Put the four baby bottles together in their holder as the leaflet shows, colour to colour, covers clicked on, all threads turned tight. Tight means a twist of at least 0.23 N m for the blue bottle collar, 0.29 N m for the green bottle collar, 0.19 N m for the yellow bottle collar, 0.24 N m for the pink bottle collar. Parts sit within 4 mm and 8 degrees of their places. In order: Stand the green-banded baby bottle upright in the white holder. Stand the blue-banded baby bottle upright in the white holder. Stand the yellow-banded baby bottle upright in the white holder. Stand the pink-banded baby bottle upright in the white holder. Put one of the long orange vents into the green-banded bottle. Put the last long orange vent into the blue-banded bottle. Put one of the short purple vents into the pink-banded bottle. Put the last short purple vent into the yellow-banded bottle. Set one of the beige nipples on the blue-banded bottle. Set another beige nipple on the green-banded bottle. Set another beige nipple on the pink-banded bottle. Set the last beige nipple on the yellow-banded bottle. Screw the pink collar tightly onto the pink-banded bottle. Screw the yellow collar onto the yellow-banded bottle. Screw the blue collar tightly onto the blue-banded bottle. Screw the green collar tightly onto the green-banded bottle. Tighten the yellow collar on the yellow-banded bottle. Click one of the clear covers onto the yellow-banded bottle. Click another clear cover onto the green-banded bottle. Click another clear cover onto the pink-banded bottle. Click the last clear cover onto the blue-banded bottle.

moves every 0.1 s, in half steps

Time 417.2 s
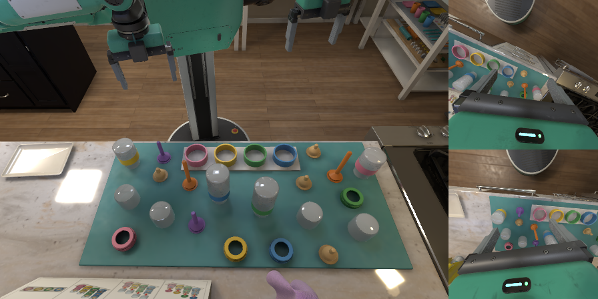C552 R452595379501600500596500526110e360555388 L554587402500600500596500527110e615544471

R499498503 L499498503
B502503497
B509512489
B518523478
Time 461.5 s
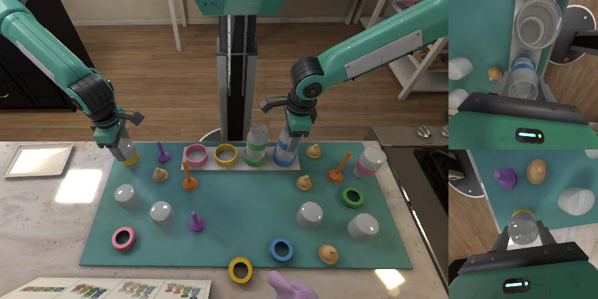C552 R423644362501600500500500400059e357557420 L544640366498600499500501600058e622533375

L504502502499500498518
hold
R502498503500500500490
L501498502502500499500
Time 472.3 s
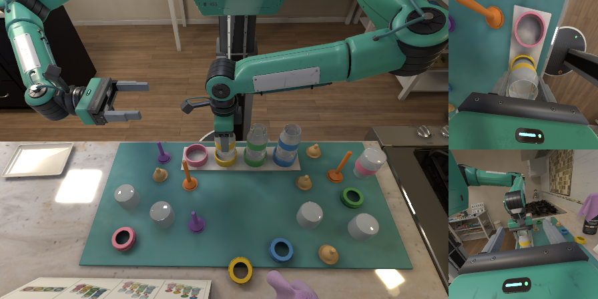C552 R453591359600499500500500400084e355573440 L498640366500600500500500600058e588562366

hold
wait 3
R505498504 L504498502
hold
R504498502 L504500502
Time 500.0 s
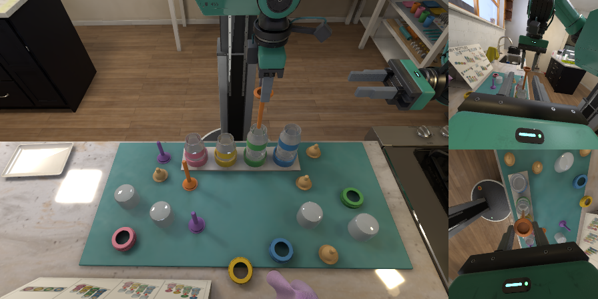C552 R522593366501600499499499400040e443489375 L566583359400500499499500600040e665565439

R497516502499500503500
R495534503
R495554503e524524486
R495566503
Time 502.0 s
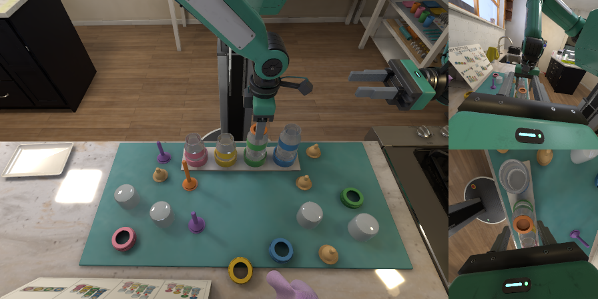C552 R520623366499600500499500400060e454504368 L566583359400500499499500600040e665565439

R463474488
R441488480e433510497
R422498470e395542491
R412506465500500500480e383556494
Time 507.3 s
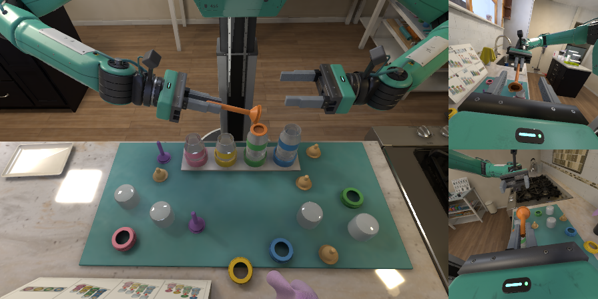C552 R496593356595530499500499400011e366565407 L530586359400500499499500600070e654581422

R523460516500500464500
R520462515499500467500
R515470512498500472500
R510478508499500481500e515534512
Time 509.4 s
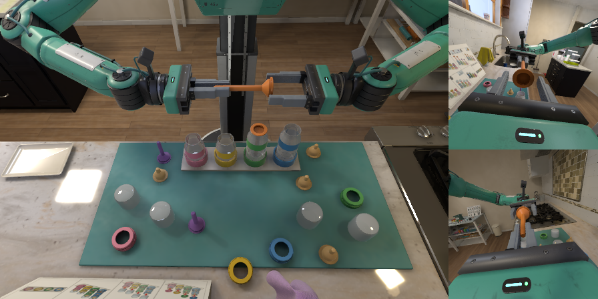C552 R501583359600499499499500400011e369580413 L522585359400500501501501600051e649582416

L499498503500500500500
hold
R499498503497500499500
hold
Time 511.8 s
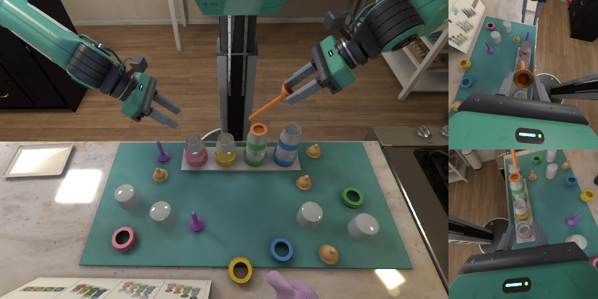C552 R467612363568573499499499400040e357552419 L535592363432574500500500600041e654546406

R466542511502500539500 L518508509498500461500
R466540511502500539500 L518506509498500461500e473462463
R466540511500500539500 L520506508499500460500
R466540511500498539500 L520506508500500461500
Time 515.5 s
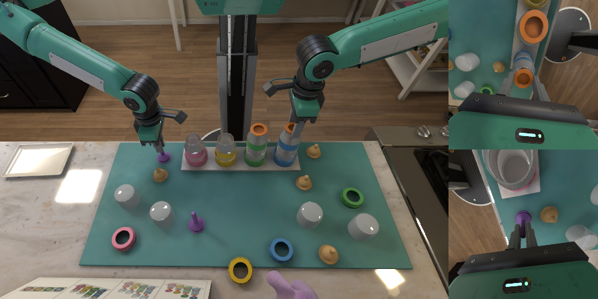C552 R448648367500600499500499400011e369557400 L545627366498600500499500600046e632543382

R504452499501500497500
R513426498501500490500
R526408499499500481500 L499494503
R538406496498502472500 L498478504499500506500
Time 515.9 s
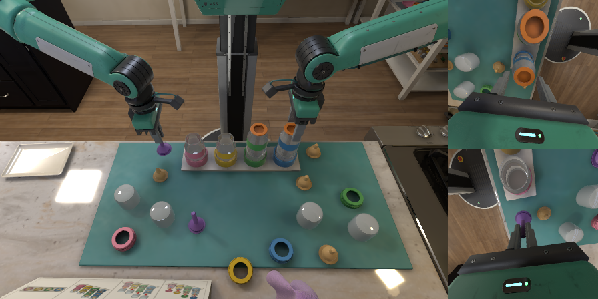C552 R451634366508600499500499400011e366551403 L545627366498600500499500600060e632543382

R549416494499500467500 L495464503501500512500
R554432495499500462500e487482516 L492460498501500519500
R556444494499500460500e490494517 L486464497500500529500
R553452493500500461500e490506517 L482472498501500533500
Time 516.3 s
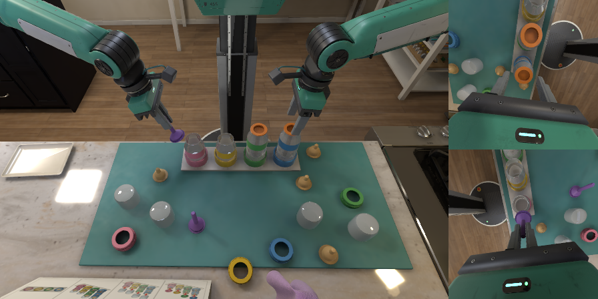C552 R462618365534594499500499400011e362548408 L543619366484599500499500600060e638542387

R553458493500500461500e492510513 L482478498502500535500
R552464494498500461500e497514509 L482480498500500536500
R552466494498500461500e498518508 L482480498501500538510
R552466494498500461500e501518504 L482478498501500538500
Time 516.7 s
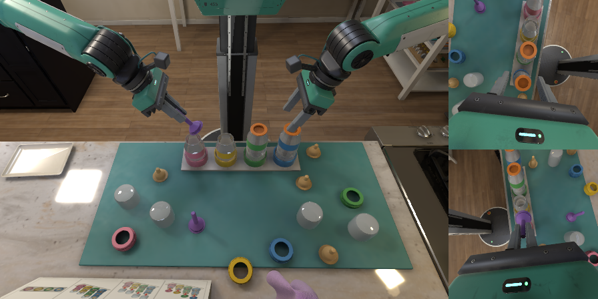C552 R473610363559580500500499400011e361551410 L539615365459591500499500600070e646545395

R552468494499500462500 L482478495500500536500
R552466494500500461500 L482478495500500536500
R549466494499500460500 L482476498501500538500
R547466495498500461500 L482476498501500538500
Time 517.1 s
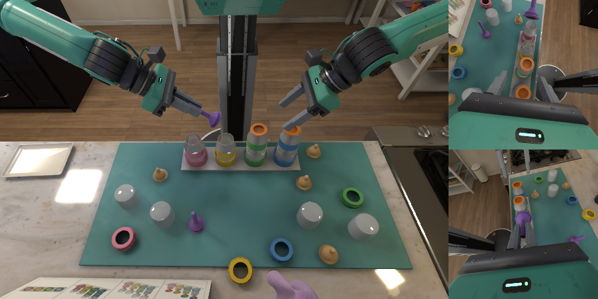C552 R484603362580560500500500400011e362556411 L535610363436577500499500600070e652550403

R547466495498500461500 L483476497500500536500
R549466494498500461500 L484476498500500536500
R549464494500502461500 L484474498501500538500e507532522
R547464495499502462500 L483474497501500538500
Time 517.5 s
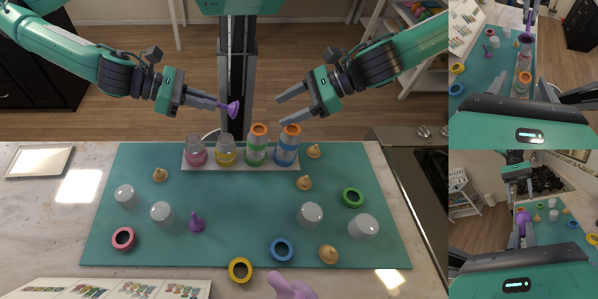C552 R494596360594535500500500400011e365567411 L531605362418557500499500600070e654556409

R545468496498500461500 L485474496501500538500
R544474497499500462500 L486474497500500536500
R541480497498500465500 L486472497500500536500
R529494497498500472500 L486472497501500538500
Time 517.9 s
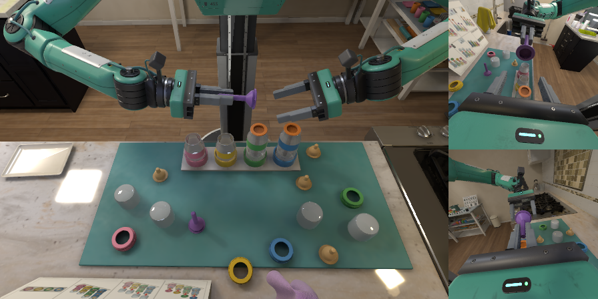C552 R503590359599511500500500400011e372583412 L529600361407536499499500600070e654567414

R519508499499500481500 L486474497501500538500
R508508502 L487474499500500536500
L487474499501500533500
R499498503 L492480498501500526500
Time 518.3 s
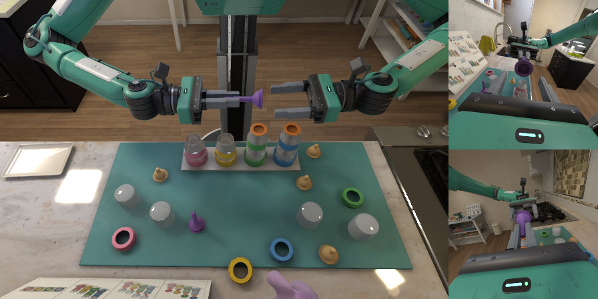C552 R507591359600500500500500400011e376591414 L526594359400507500500500600070e651580418

L494486499500500517500
L498492501499500510500
hold
hold
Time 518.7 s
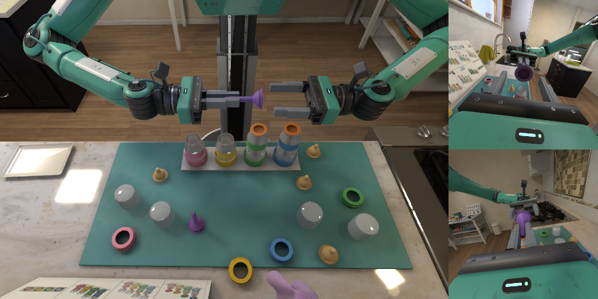C552 R507591359600500500500499400011e376591414 L526593359400499500500500600070e649585420

hold
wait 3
R498498504 L497498502e500494493
hold
hold
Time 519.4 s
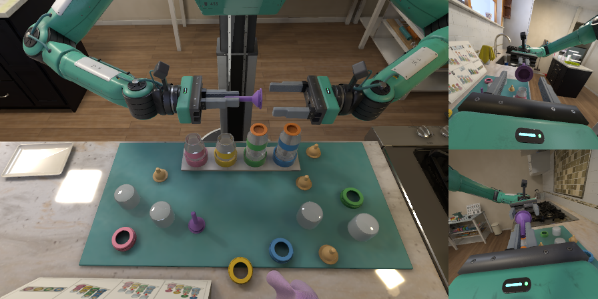C552 R506591359600500500500499400011e375590414 L525593359400499500500500600070e649584419

hold
L489500505
L476502507
L468502507501498497500
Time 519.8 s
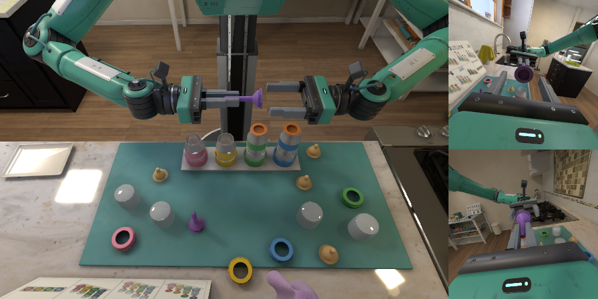C552 R506591359600500500500499400011e375591414 L523593359400499500500500600070e648585418

L471500503
L478498503500500500500
L485500503
L492500503
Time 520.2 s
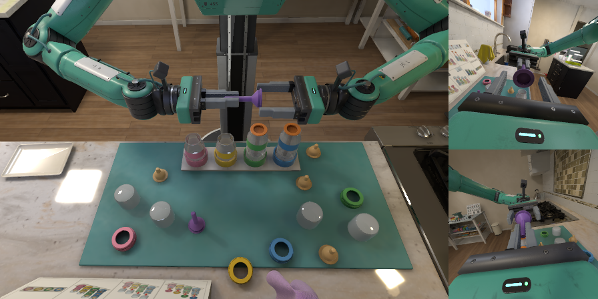C552 R506591359600500500500499400011e375591414 L518593359400499499499500600070e646586415

hold
hold
L499498503500500500466
hold
hold
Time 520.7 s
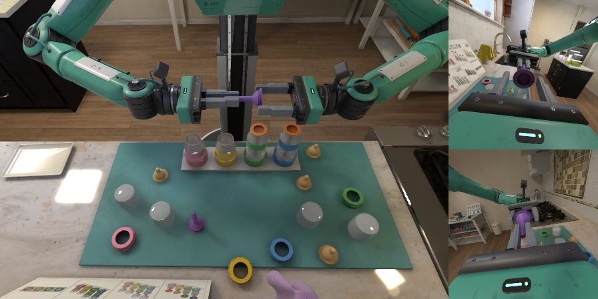C552 R506591359600500500500499400011e375591414 L517594359400499499499499600049e646586415

hold
R499500503500500500529
hold
hold
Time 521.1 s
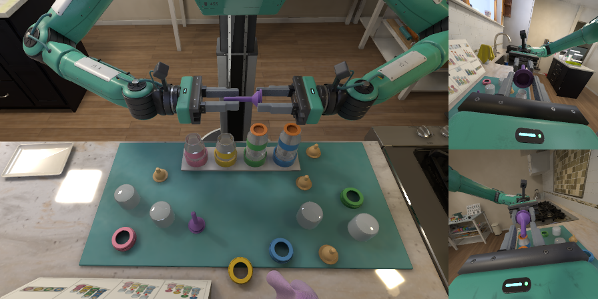C552 R506591359600500500500500400040e375591414 L517594359400500499499500600041e646586415

L499498503500500500493
R497498502
R481498503
R457498505 L502498503499500498500
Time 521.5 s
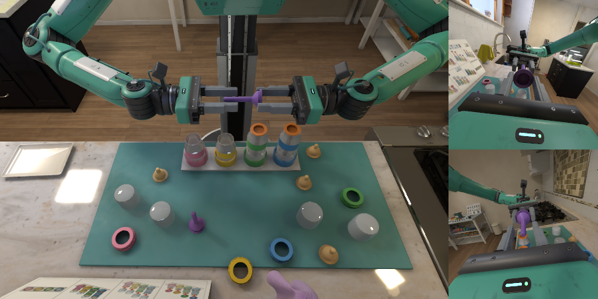C552 R505591359600500500500500400040e374590415 L517594359400499499499499600041e646586415

R428498505 L505500504499500496500
R407496505e457474551 L505504504499500488500
R395496505e454466553 L493510507498500479500
R395494505e458464552 L477516508500500471500
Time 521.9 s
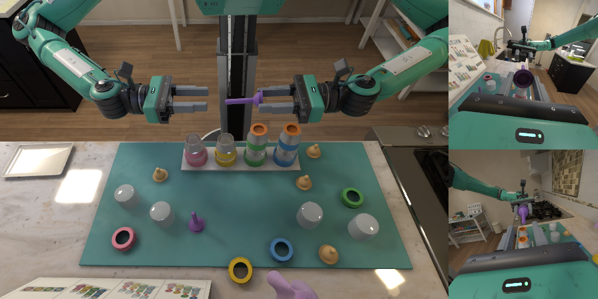C552 R489591359600500500500499400040e365584425 L518594360400506499499500600041e647581413

R394494504e461462550 L467520508499500467500
R392494505e466460547 L464520507499500462500
R394494504e470460542 L463520510499500462500
R394492504e474458537 L465520509499500462500
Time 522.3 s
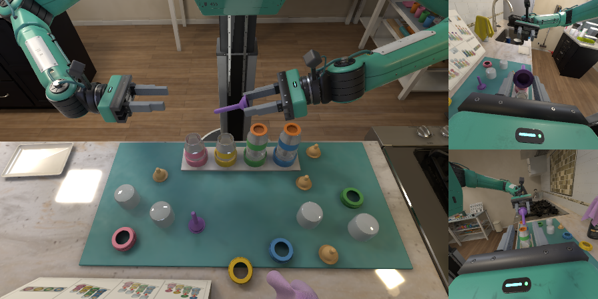C552 R462590359600500500500499400040e356575436 L509599361406533499499500600041e644563398

R398494506e478460532 L463520510499502462500
R402494505 L465518509499500462500
R424494505 L467520508498500461500
R449496503 L468518507498500461500
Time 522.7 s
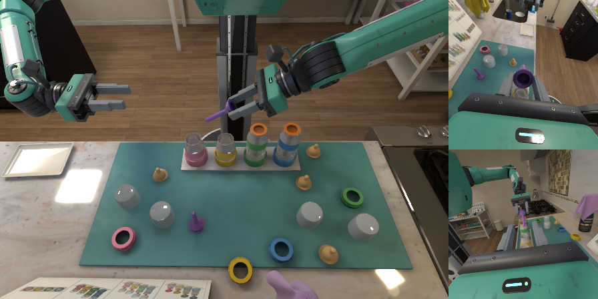C552 R442589359600500499499499400040e352567443 L501604362418557500500500600041e628532379

R476498504 L470518506499498462500
R495498503 L470518506499498462500
L471516507499498462500
L471514510499498462500
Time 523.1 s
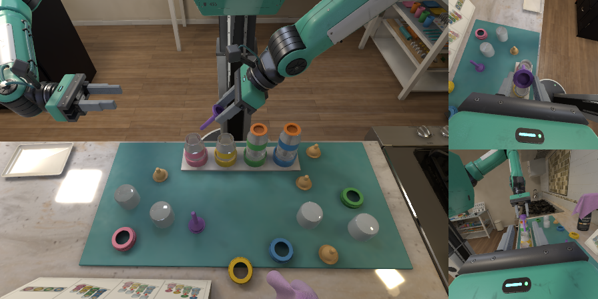C552 R438589359600500500500499400040e351566444 L493608363436577500499500600041e594500372

L471514510499500462500
L470514508499500462500
L470514508498500465500
L468514510498500465500
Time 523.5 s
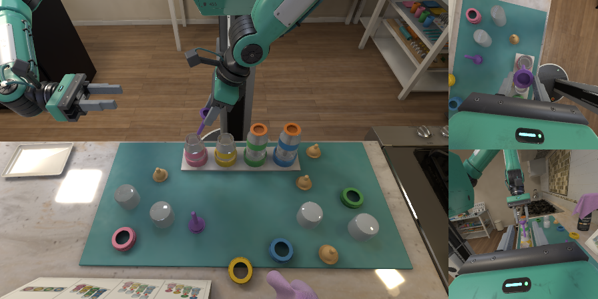C552 R439589359600500500500499400040e352566444 L486611364460592500499500600041e568490374

L469514511500500464500
L469512511500500464500e422520502
L471510510499500467500e436532497
L474508508499500469500e443540495
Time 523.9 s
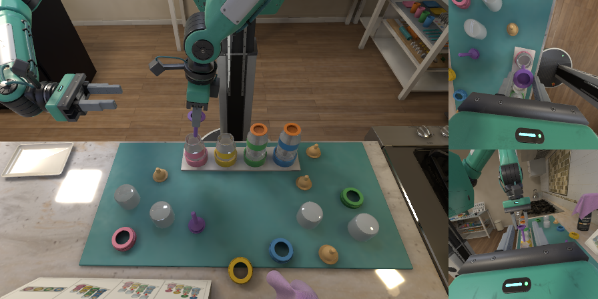C552 R438589359600500500500499400040e352566444 L479614366486599501499499600041e551493374

L480506506498502475500e456534496
L486504504499500484500e466528496
L494502506499500491500e483518497
L501498504e493512497
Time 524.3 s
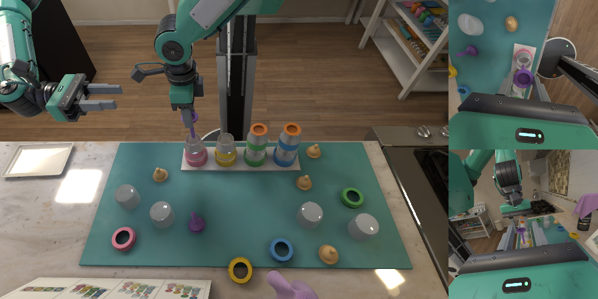C552 R438589359600500500500499400040e352566444 L475616366500600500499500600041e544498374

L504496502500500500500e499506498
hold
hold
hold
hold
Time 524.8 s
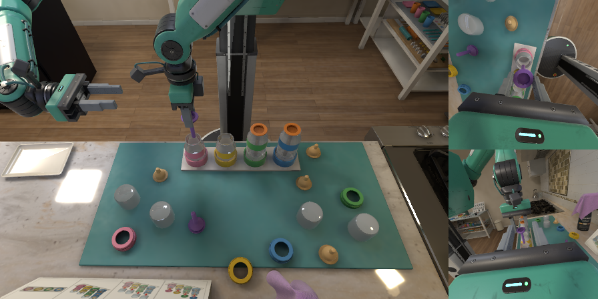C552 R438589359600500500500499400040e351566444 L475616366500600500499500600041e544498374

hold
R504498502 L504498502
hold
L504498502
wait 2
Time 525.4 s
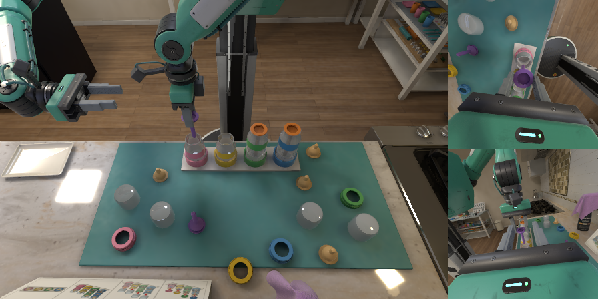C552 R439589359600500500500499400040e352566444 L475616366500600500499500600041e545498374

L502520503499500503500e503528486
L499546503501502504500e508560473
R504498502 L499566503e513588465
L499574503e519604463
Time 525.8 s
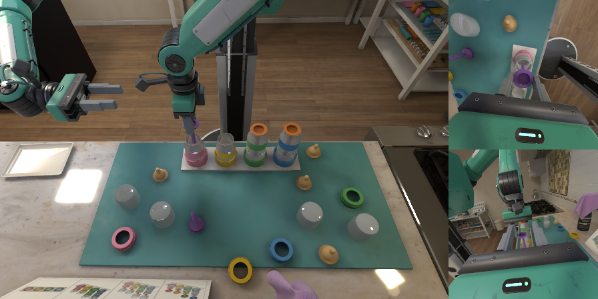C552 R439589359600500500500499400040e352566444 L475624366498600501500499600041e547509369

L501562502e517592472
L502544503e512570482
L503528505498500501500e514550488
L502520503e507538493
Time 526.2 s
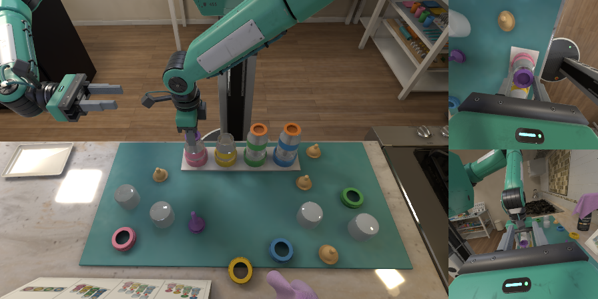C552 R439589359600500500500499400040e351566444 L475635366498600501500499600041e550524365

Le502524496
L501502502500500500518
hold
hold
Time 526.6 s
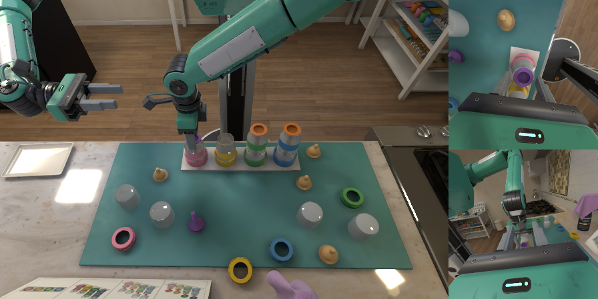C552 R439589359600500500500499400040e352566444 L475637366498600500500500600056e551527364

hold
L502494503
L503480498
L504466488
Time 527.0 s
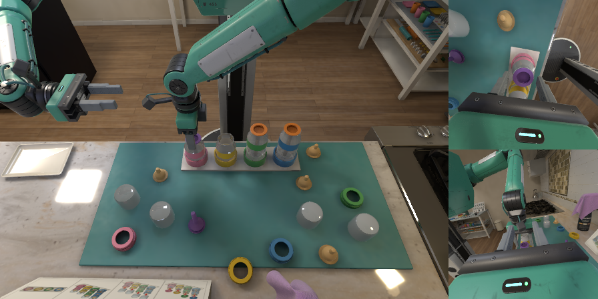C552 R439589359600500500500499400040e352566444 L475637366498600501500499600059e551526364

L505468465
L506478441
L505488417
L505496407500500500481
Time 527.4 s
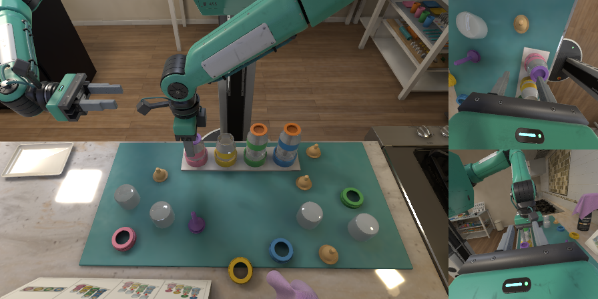C552 R439589359600500500500499400040e352566444 L476631354498600501500499600059e555526363

L506500402
L507500403
L506500402
L506500405
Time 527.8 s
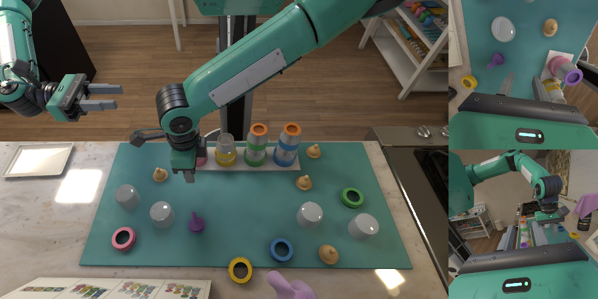C552 R439589359600500500500499400040e351566444 L478631332498600501500499600040e555534363

L505504407
L505512417
L503520443
L502524470
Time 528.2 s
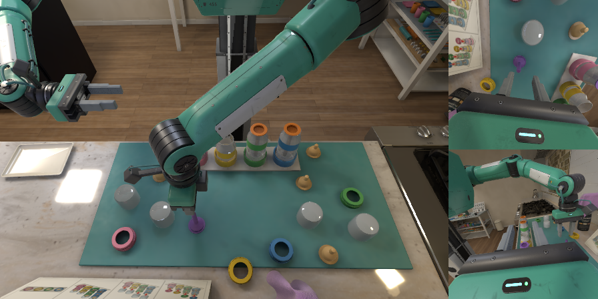C552 R439589359600500500500499400040e351566444 L479635314499600501500499600040e550543364

L502516489
hold
hold
hold
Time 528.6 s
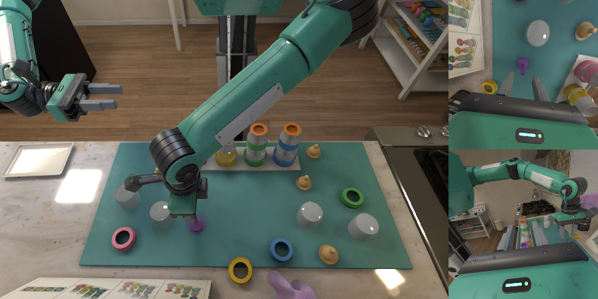C552 R439589359600500500500499400040e351566444 L479637312499600500500500600040e549545364

hold
L504518502
L504538502
L504550502
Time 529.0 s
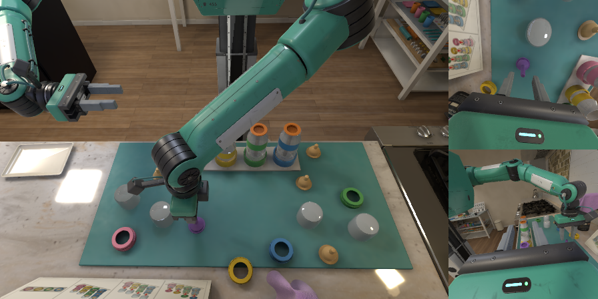C552 R439589359600500500500499400040e351566444 L480641312499600501500499600040e548548365

L503548501499500498500
L504538502
L502522503
L502510503
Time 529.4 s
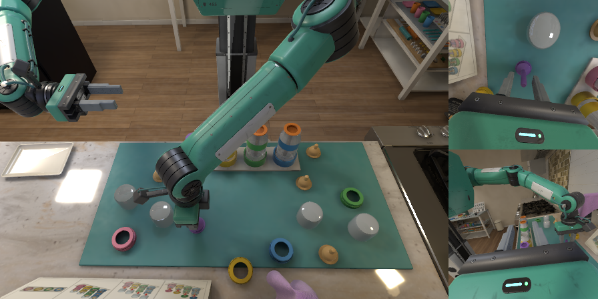C552 R439589359600500500500499400040e351566444 L480650312500600500500500600040e545555366

hold
hold
L502496503500500500466
hold
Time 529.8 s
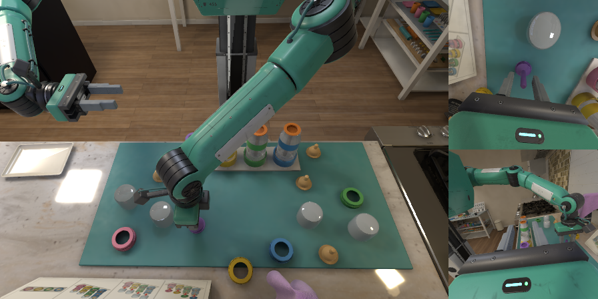C552 R439589359600500500500499400040e351566444 L480650312500600500500500600030e544555366

hold
L504498502
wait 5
L502498503
L502494503
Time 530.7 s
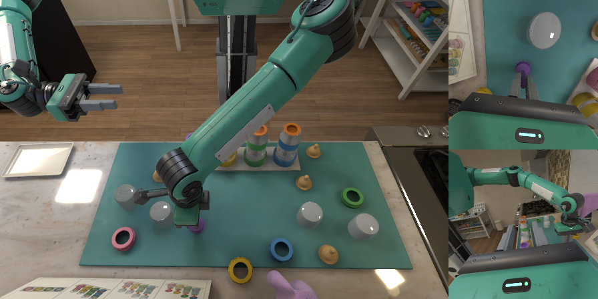C552 R439589359600500500500499400040e351566444 L480650312500600500500500600011e544555366

L503478505499500503500e502484496
R507498503 L507460507500500507500
R523498502 L514448517501500516500
R544500501 L523446530502500525500
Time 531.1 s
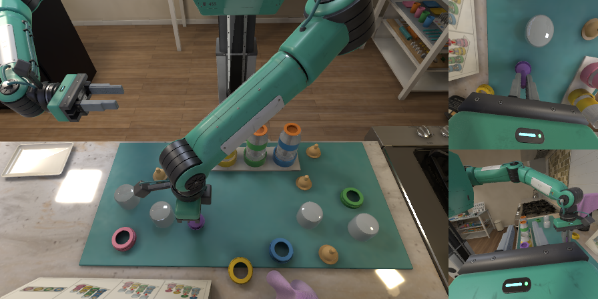C552 R440589359600500500500499400040e352566443 L480644313494600500500500600011e552548364

R572500500 L527450537502500532500
R594500500500500500530 L527458540503500537500
R601502500 L527462540501500538500
R604504500e527544458 L525462541502500539500
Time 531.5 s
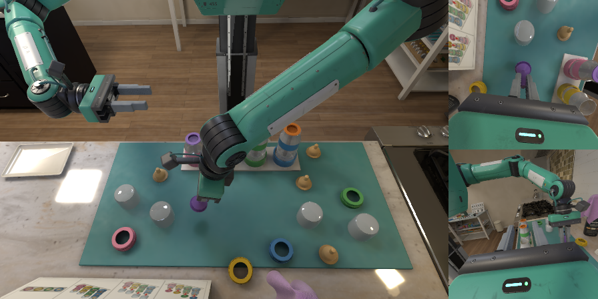C552 R458590358600500500500500400040e356574438 L486634321469595500500500600011e576541362

R604504500499502498500e531542453 L524460539502500539500
R604502500 L525458541501500538500
R601502500 L527458540501500538500
R594504500 L527460540501500538500
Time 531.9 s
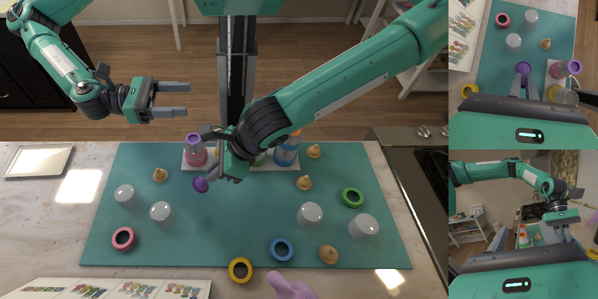C552 R481591358600499500500499400070e363583428 L490625330444583499499500600011e599544365

R575502500 L527460540503500537500
R552500501 L525458541503500537500e586548539
R526498502 L526456543502502539500e583556545
L526456543502502539500
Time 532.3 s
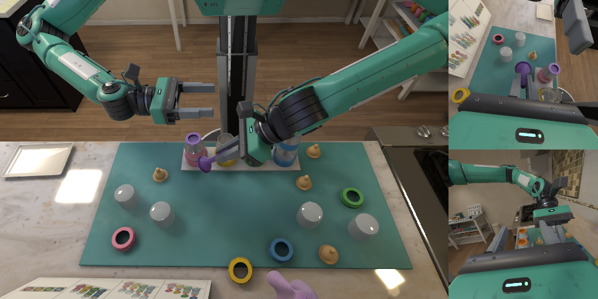C552 R492591358600499499499499400070e368588422 L496617338423564500500500600011e618552374

L528456541502500539500
R499500503 L527456540501500538500
L528456539501500538500
L528456539502500539500
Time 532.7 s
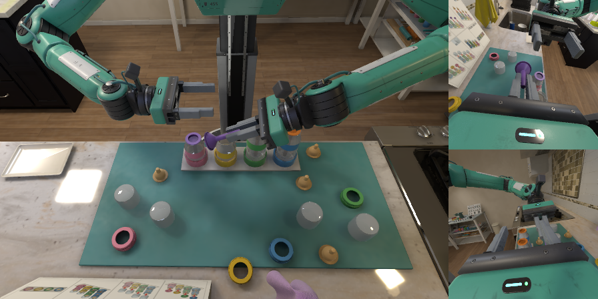C552 R492591358600499499499499400070e368588422 L502607346409541500499500600011e632567388

L530456540501500540500
L530454540500502539500
L531456539501502538500
L529460536502500535500
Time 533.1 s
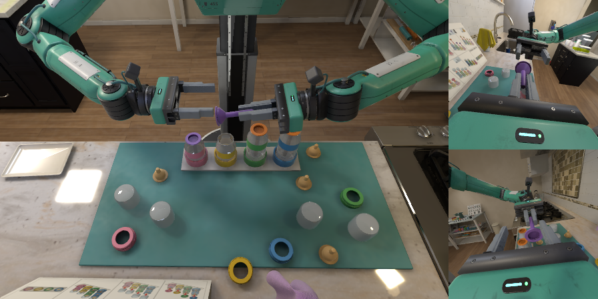C552 R492591358600499499499499400070e368588422 L508598355401515500500500600011e640583404

L522468529502500528500
L515478522502500521500
L507488510501500512500
hold
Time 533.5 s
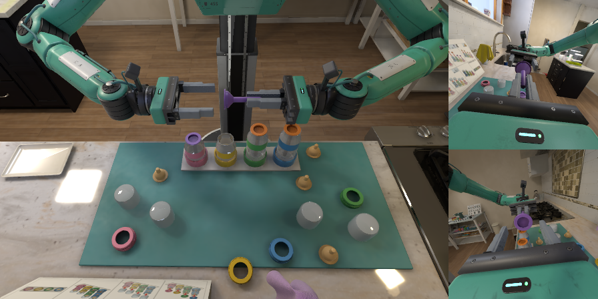C552 R492591358600499499499499400070e369588422 L512593359400500499499499600011e641591413

L499498503
hold
hold
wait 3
L498498501
